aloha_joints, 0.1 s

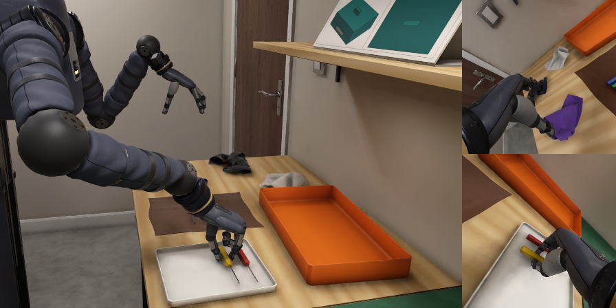R joints 30 67 -70 113 17 -45 68, 446 -295 20, 0 0 -100, 100 7 0, 5, tips 16 32 124, 16 60 125, 6 44 64, -10 41 57, -22 41 52. L joints 12 31 -2 142 29 -110 27, 413 252 239, 0 0 -100, -100 0 0, 96, tips 15 12 123, 21 -106 124, 4 -106 125, -13 -107 122, -28 -104 102. Torso joints 774. Base. Camera 265 -1173 520, 20 94 -28, 98 -20 2
[0.209, 0.541, -0.042, 2.482, 0.498, -1.922, 0.475, 1.00, 0.015, 0.012, 0.123, 0.021, -0.106, 0.124, 0.004, -0.106, 0.125, -0.013, -0.107, 0.122, -0.028, -0.104, 0.102, 0.519, 1.163, -1.216, 1.972, 0.289, -0.794, 1.179, 0.05, 0.016, 0.032, 0.124, 0.016, 0.060, 0.125, 0.006, 0.044, 0.064, -0.010, 0.041, 0.057, -0.022, 0.041, 0.052, 0.774, 0.000, 0.000, 0.000]

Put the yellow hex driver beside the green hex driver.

[0.208, 0.541, -0.041, 2.483, 0.499, -1.921, 0.474, 1.00, 0.015, 0.012, 0.123, 0.021, -0.106, 0.124, 0.004, -0.106, 0.125, -0.013, -0.107, 0.122, -0.028, -0.104, 0.102, 0.543, 1.181, -1.225, 1.997, 0.309, -0.808, 1.177, 0.00, 0.017, 0.043, 0.121, 0.017, 0.051, 0.123, 0.006, 0.044, 0.063, -0.010, 0.042, 0.056, -0.021, 0.042, 0.051, 0.774, 0.000, 0.000, 0.000]
